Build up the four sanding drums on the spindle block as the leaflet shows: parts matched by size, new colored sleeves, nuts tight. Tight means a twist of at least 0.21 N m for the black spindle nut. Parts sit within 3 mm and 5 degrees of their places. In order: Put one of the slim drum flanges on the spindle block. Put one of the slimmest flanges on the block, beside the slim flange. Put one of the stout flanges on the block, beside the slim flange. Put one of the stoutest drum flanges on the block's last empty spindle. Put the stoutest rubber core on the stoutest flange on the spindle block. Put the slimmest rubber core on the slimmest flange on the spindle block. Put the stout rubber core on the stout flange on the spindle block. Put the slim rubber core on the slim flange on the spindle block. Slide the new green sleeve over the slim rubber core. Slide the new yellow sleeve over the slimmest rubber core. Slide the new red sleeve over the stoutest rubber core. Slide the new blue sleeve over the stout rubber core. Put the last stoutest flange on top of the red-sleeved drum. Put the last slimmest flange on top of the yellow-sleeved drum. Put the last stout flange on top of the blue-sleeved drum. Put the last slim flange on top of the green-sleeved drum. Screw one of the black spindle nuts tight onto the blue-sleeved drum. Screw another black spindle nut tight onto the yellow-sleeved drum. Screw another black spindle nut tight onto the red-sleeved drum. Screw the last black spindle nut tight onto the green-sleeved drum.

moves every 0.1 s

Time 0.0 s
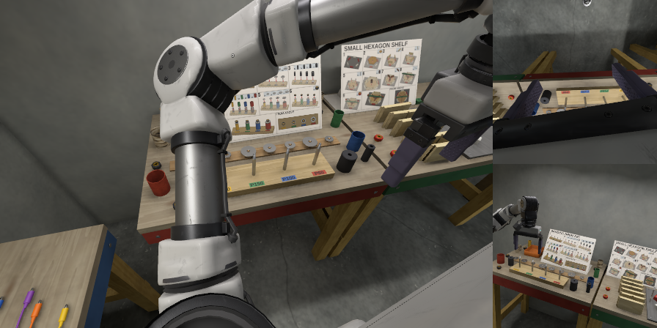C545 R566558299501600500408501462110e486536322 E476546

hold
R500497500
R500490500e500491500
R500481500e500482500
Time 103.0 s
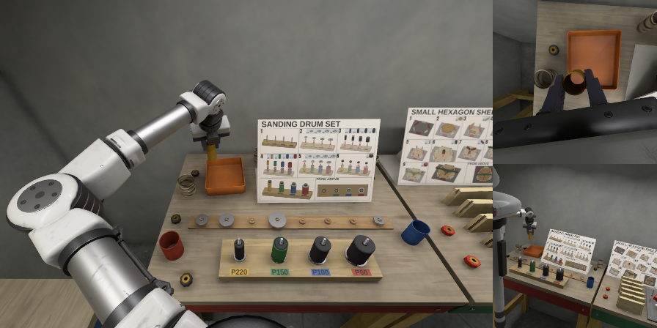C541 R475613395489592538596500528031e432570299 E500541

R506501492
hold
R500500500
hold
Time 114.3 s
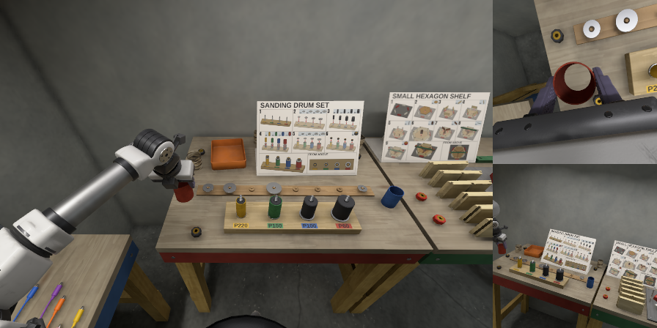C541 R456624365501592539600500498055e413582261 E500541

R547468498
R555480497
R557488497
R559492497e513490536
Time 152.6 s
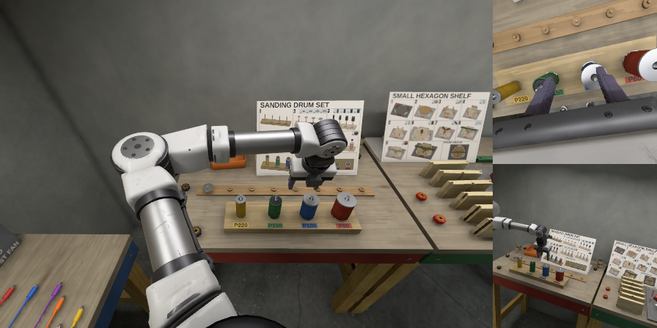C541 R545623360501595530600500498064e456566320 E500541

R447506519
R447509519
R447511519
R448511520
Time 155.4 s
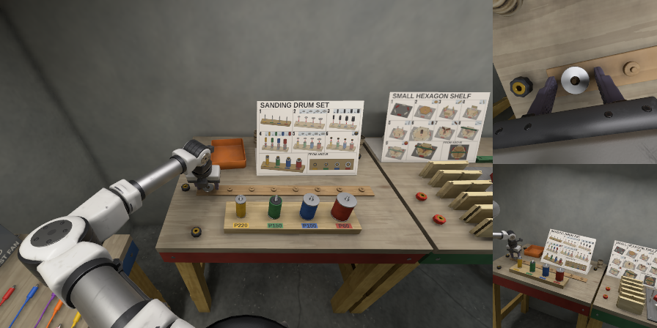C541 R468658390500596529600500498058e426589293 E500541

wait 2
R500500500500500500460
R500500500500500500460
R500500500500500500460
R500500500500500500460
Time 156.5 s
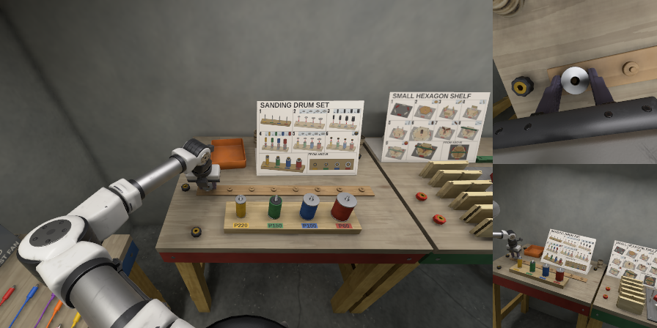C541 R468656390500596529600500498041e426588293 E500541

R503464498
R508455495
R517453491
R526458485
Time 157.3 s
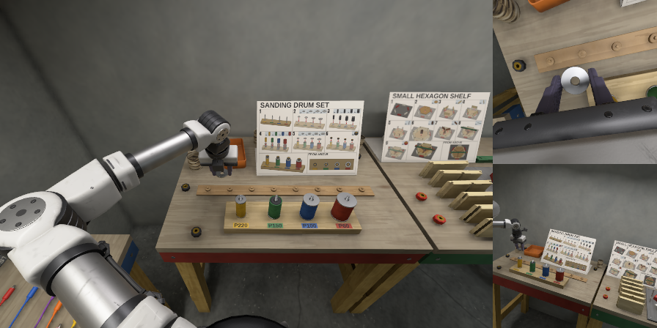C541 R487629379500595530600500498041e427573293 E500541

R548490474e509492512
R547490474e512490515
R547490474e514491517
R547490474
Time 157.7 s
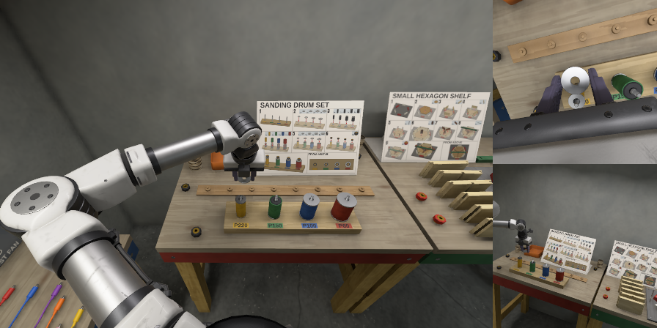C541 R503625370501595530600500498041e431569298 E500541

R548490474
R545494475
R541502478
R531510484500500500500
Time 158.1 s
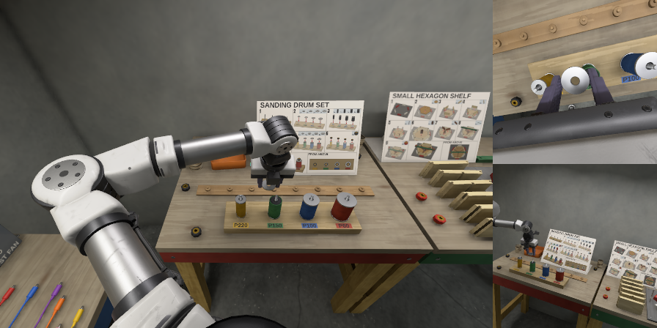C541 R524622358501595530600500498041e439566306 E500541

R517515491
R506514496
hold
hold
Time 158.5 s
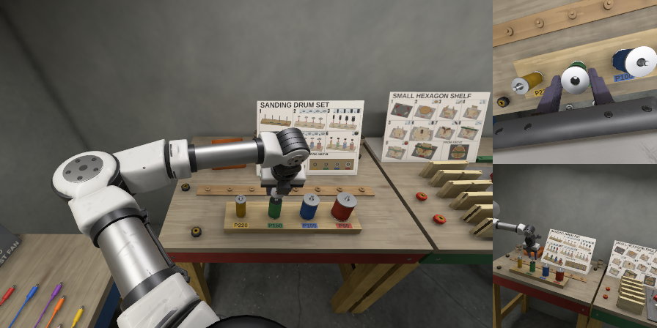C541 R528627356501595530600500498041e442567309 E500541

hold
R500506502
R500511503
R500515502
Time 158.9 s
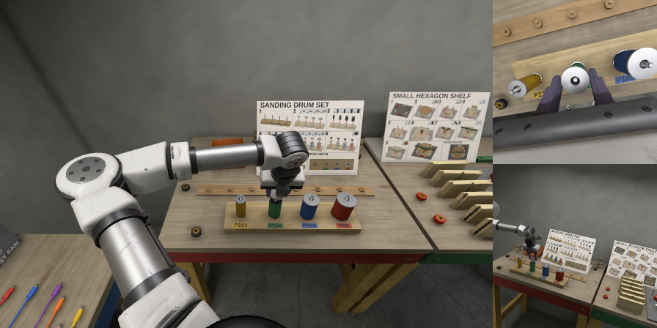C541 R528629356501596530600500498041e442568310 E500541

R500514501
R500514500
R500512500
R500508500
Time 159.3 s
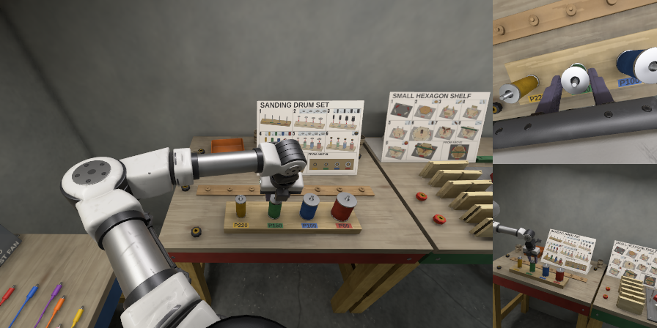C541 R528635356501595530600500498042e442571310 E500541

hold
hold
R500502500499500500515
hold
hold
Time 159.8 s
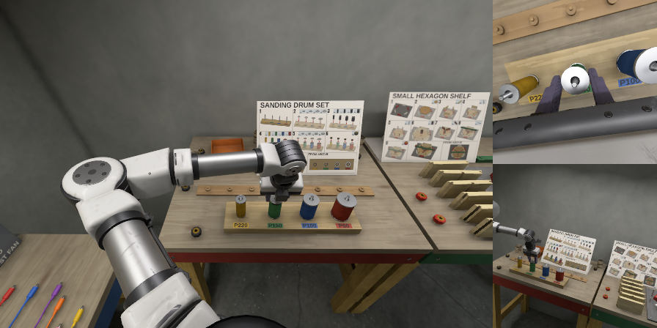C541 R528635356501596529600500498048e442571310 E500541

R500501500500500500500
hold
hold
R499496500
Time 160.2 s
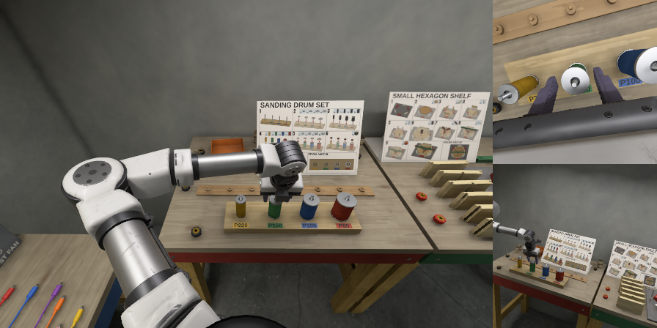C541 R528635356501596529600500498056e442571310 E500541

R499488500
R493478498499502500500
R484469496498506501500
R470471493496511502500
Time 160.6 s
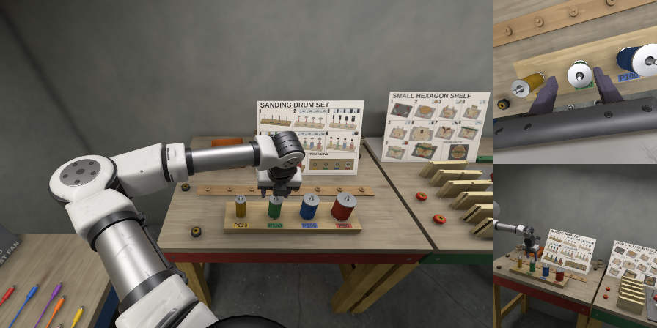C541 R526629356501596529600500496056e439567307 E500541

R457483489494516503500
R448497487493519503500
R446505487493520502500
R446508487492520502500e473513459
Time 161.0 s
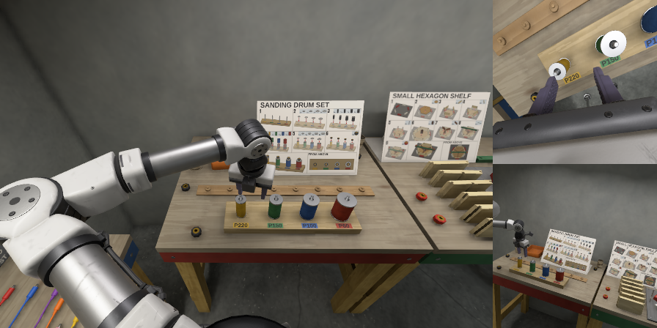C541 R506624352503598520596503470056e427568292 E500541

R445509486492520503500e477514461
R445510486493520504500
R445510486493520503500
R446514487493519503500
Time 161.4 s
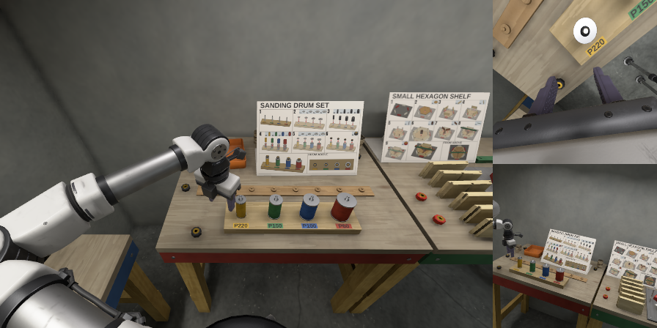C541 R484628347503600509584503445056e418573276 E500541

R449521488493518503500
R458531490494515503500
R470539493496511502500
R482539496498507501500
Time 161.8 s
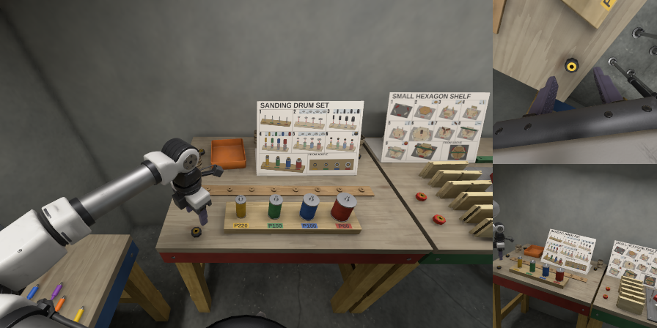C541 R467640343501600501570500429056e415578267 E500541

R491531498
R497519500
hold
hold
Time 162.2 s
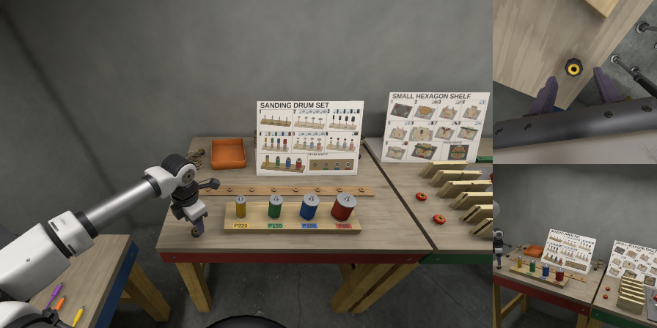C541 R464649342500600500568500427056e414582266 E500541

hold
hold
R500505500500496500491
R500511501500493500500
R499520501500491500500
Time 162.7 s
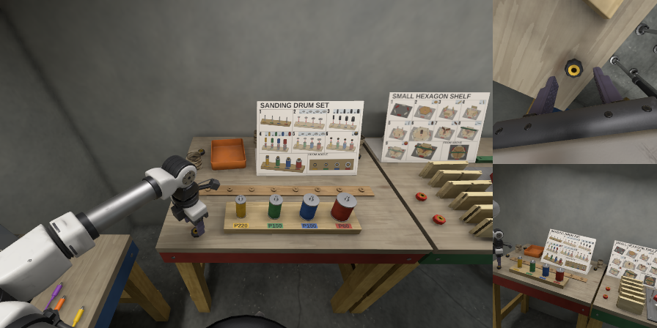C541 R464650342500600500571500430050e415583266 E500541

R499525501500492500500
R500523500
R501516500500498500500
R500508500
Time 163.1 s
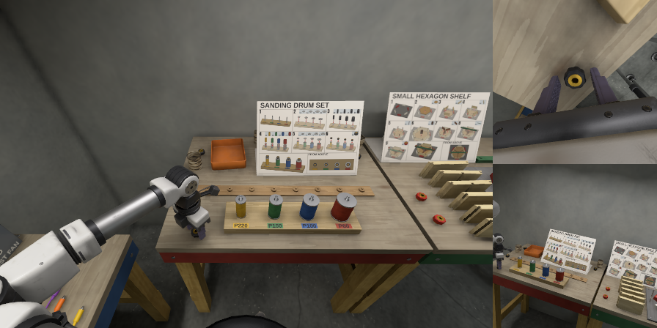C541 R464658343500600500576500435047e415587267 E500541

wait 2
R500500500
hold
R500500500500500500460
R500500500500500500460
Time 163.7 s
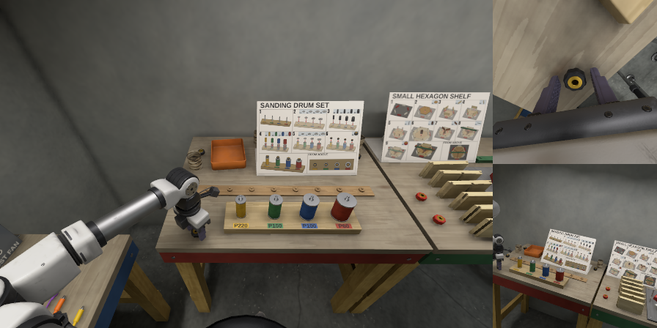C541 R464660343500600500577500436047e415587267 E500541

R500500500500500500460
R500500500500500500460
R500500500500500500471
hold
R500496500
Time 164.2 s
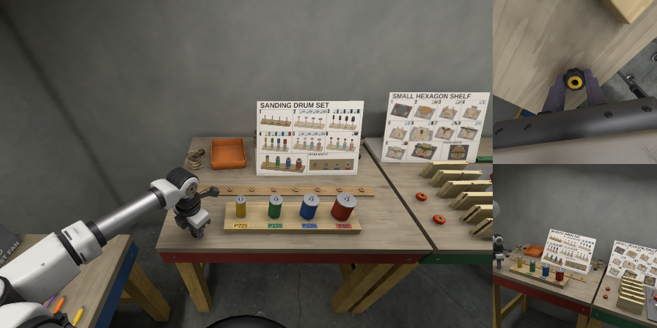C541 R464660343500600500577500436029e415587267 E500541

R500488500
R500476500e500492500
R501463500
R505453501500499500500
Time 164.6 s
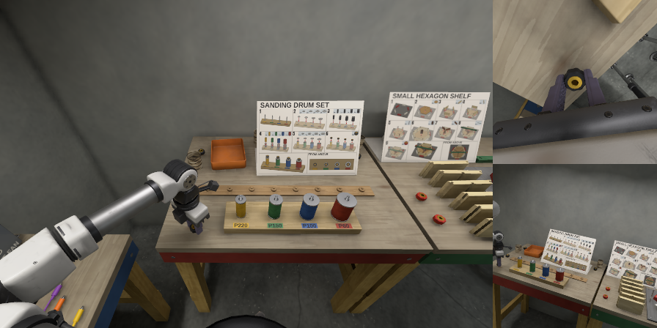C541 R464651343500600500577500436029e415584266 E500541

R512449502500497500500
R523453503499495500500
R535461505499492500500
R544472507500489500500
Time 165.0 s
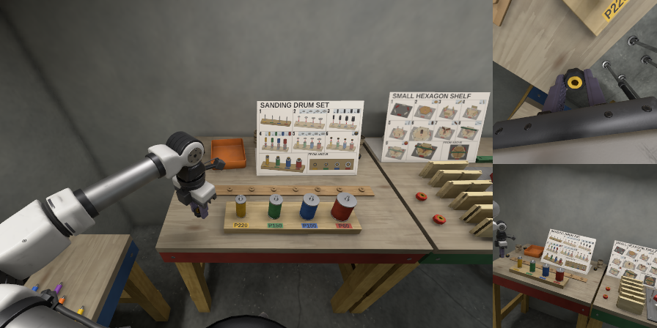C541 R473632344500600500581500441029e417574272 E500541

R551483508500488500500
R554491508500487500500
R555494508500486500500
R555495509500486500500e525495543
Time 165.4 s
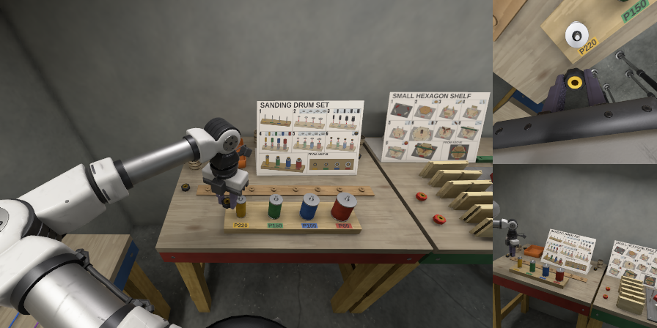C541 R494627346500600500590500457029e424568288 E500541

R555495509500487500500
R555496508500487500500
R555495508500486500500
R555495508501486500500
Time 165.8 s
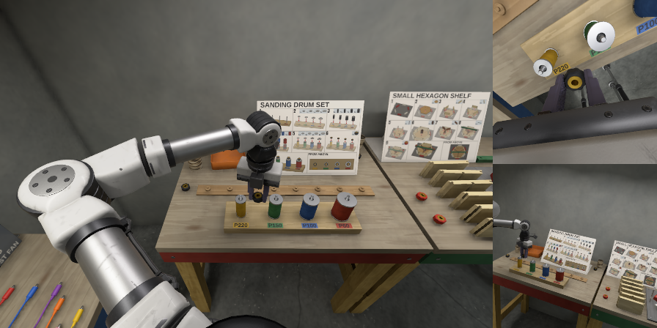C541 R516625349499600499597500474029e437565304 E500541

R555495509501487500500
R555495509500487499500
R555495509500486499500e542497531
R554495508501487500500e543498528
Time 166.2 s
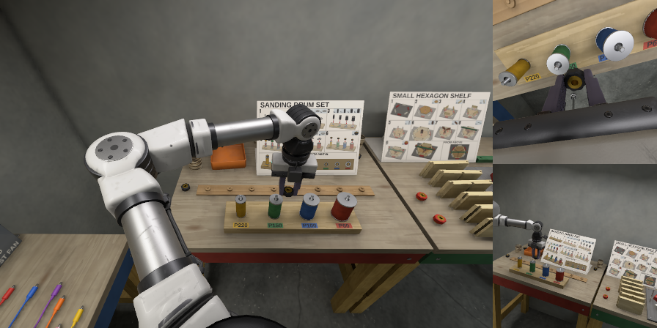C541 R538623352500600499600500493029e454563318 E500541

R552496508501488500500
R541501506500490500500
R525508504500493499500
R511511502
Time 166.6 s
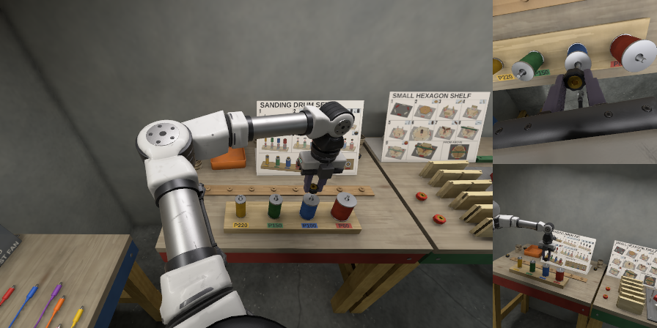C541 R554623354499600499600501507029e468562325 E500541

hold
hold
hold
hold
R500500500
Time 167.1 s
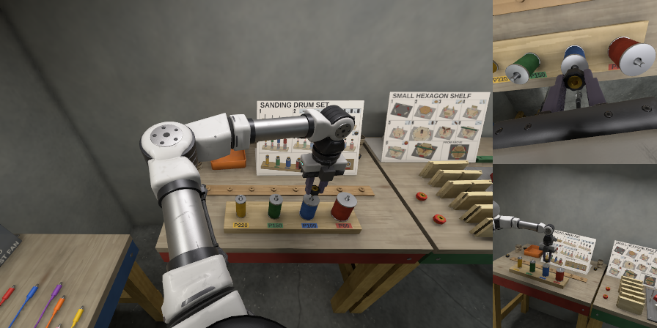C541 R556625355500600500600500508029e469563326 E500541

R500502500
R500506499
R500509499
R500511499
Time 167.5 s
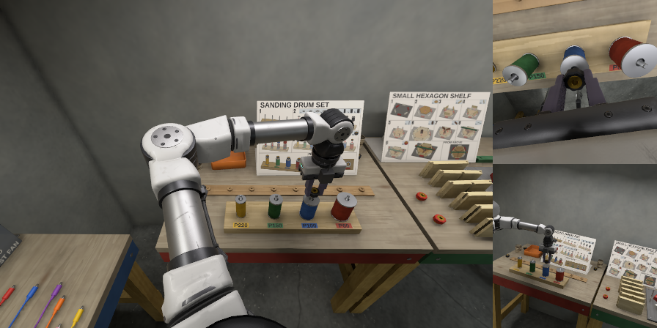C541 R556628354500600500600500508029e469564326 E500541

R500511500
R499511500
R499508500
hold
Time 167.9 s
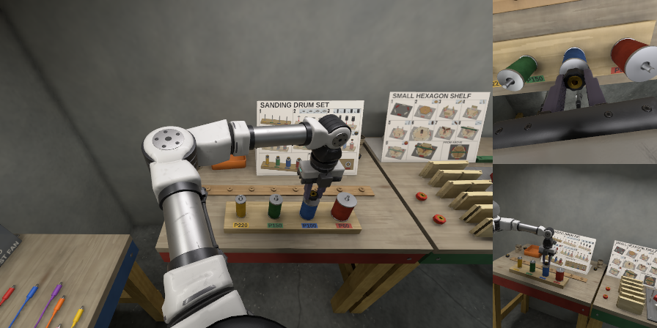C541 R556631354501600500600499508029e469566326 E500541

hold
R500502500500521500500
R500502500500542500500
R500502500500554500500
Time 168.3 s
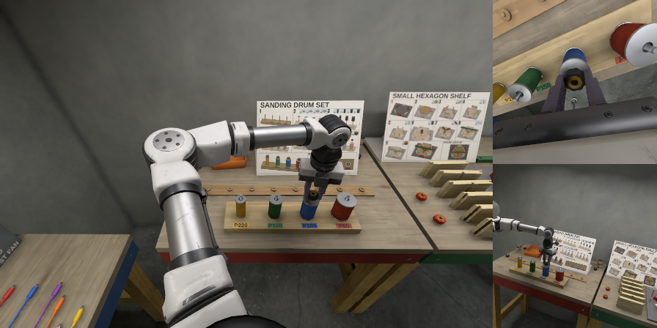C541 R556631354500600500596500473029e469567326 E500541

R500502500500555500500
R500502500500556500500
R500502500500556500500
R500502500500556500500
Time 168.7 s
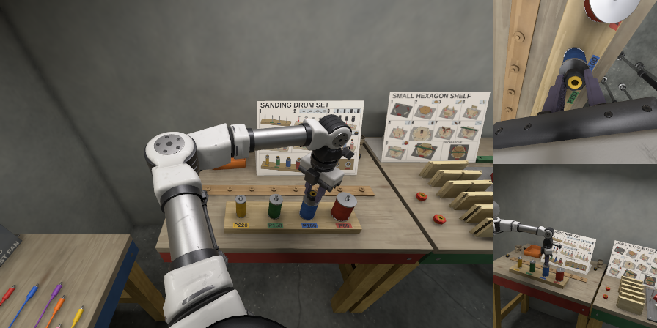C541 R556631354500600500551500414029e469569327 E500541

R500502500500556500500
R500502500500556500500
R500502500500555500500
R500502500500555500500
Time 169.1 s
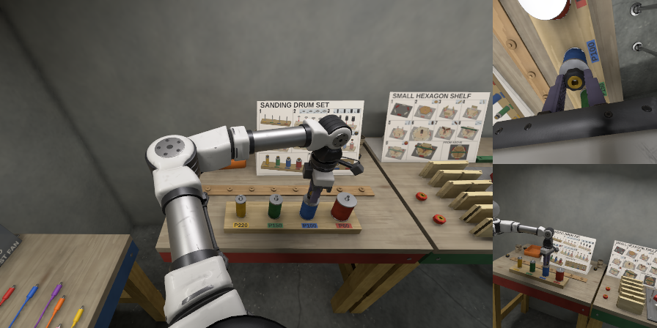C541 R556631354500600500478500402029e469571327 E500541

R500502500499556500500
R500502500499556500500
R500502500500556500500
R500502500499556500500
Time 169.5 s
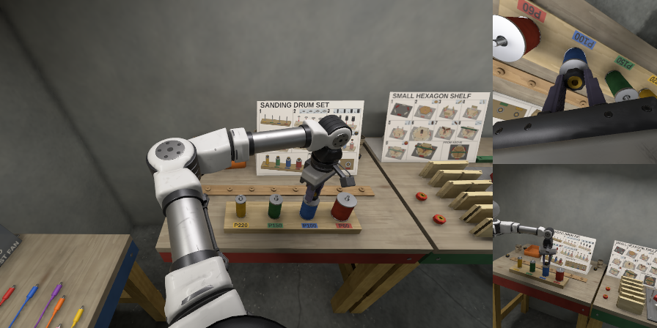C541 R556631354500600501422500437029e469573327 E500541

R500502500499556500500
R500501500499556500500
R500501500499556500500
R500501500499555500500
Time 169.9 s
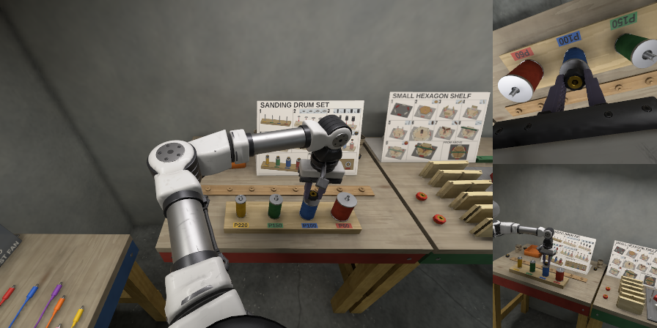C541 R556631354500600500402500518029e469575327 E500541

R500501500499555500500
R500501500499555500500
R500501500499552500500
R500501500499534500500
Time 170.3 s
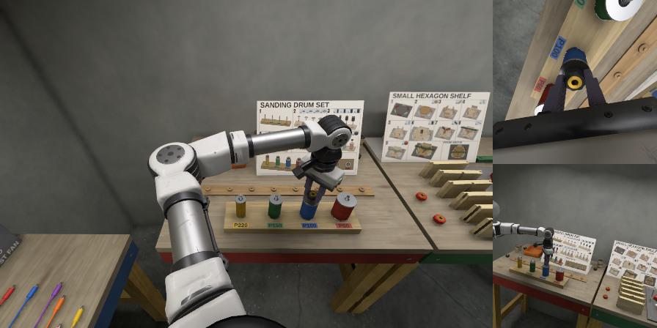C541 R556631354500600500438500579029e468576327 E500541

hold
R500501500500503500500
hold
hold
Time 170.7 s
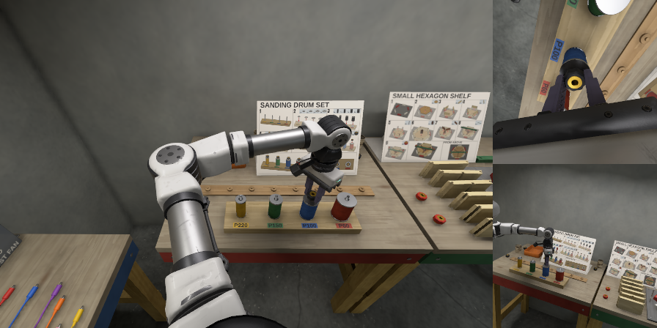C541 R556631354500600500443500582029e468576327 E500541

R500501500499499500513
hold
hold
R500501500500500500500
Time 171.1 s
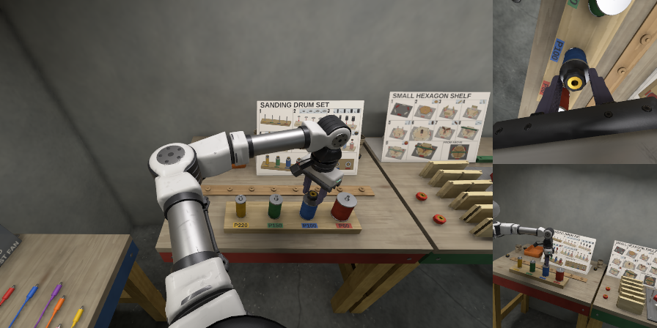C541 R556631354500600500443500582042e468576327 E500541

hold
hold
R500500500500488500500
R500500500500468500500
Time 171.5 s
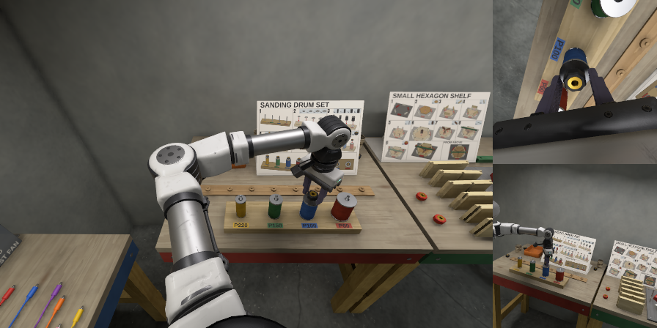C541 R556631354500600500434500576042e468576327 E500541

R500500500500451500500e500500500
R500500500500444500500
R500500500500443500500
R500500500500443501500
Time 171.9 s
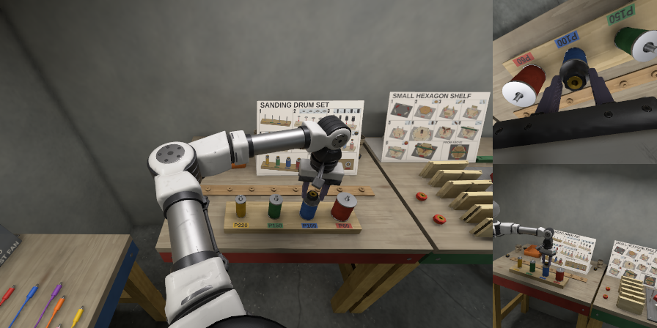C541 R556631354500600500400500510042e468575327 E500541

R500500500500443500500
R500500500500443500500
R499500500500443500500e500500500
R500500500500443500500
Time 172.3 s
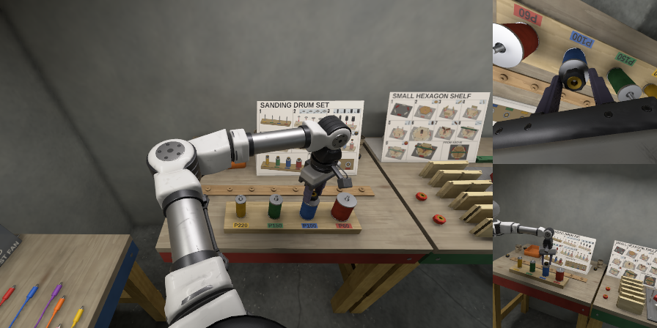C541 R555632354500600500423500436042e468574327 E500541

R500500500500444500500
R500500500500444500500
R500500500500443500500
R500500500500443500500
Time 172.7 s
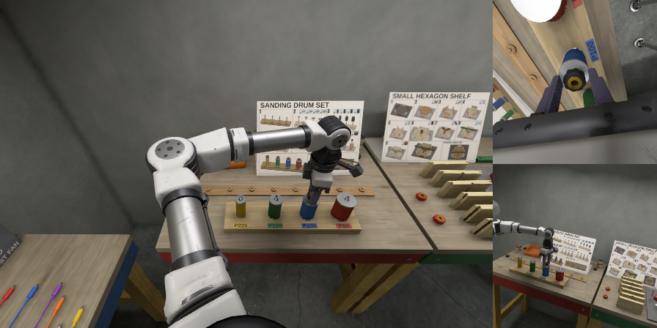C541 R556632354500600500490500400042e468572327 E500541

R500500500500443500500
R500500500500443500500
R500500500500443500500e502496500
R500500500500443501500
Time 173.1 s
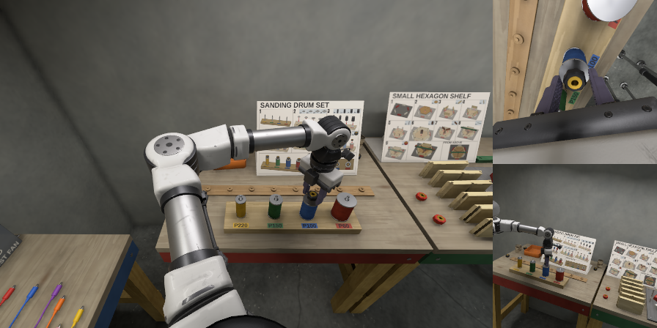C541 R556632354500600500564500423042e468570327 E500541

R500500500500443501500
R500500500500444500500
R500500500500444500500
R500500500500443500500e500495499
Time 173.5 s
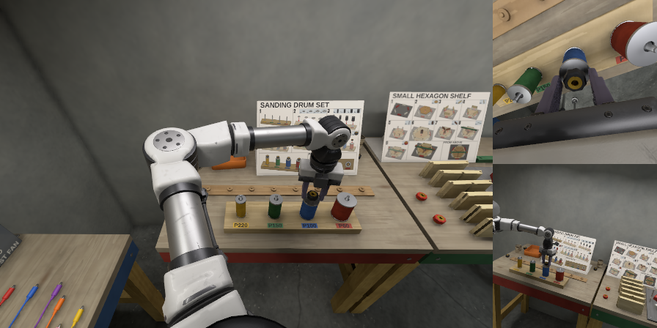C541 R556631354500600500600500490042e469567326 E500541

R500499500500443501500
R500500500500443501500
R500500500501443500500
R500500500501443500500e501493499
